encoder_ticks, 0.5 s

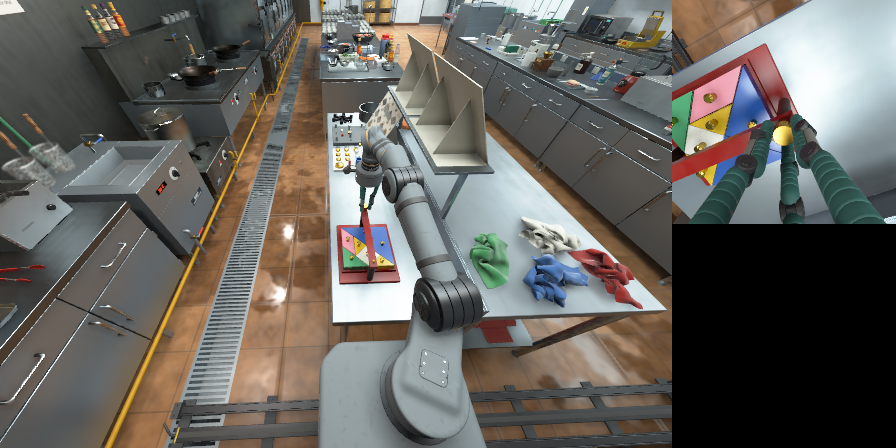R joints 25 -35 65 34 -29 97 53, 704 24 972, 0 0 -100, 95 31 0, 26. Torso joints 803. Base. Camera 18 167 1635, 66 -2 -75, -3 -100 0
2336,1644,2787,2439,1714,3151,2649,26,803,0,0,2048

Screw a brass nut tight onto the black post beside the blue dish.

2373,1598,2824,2357,1689,3209,3281,20,804,0,0,2048
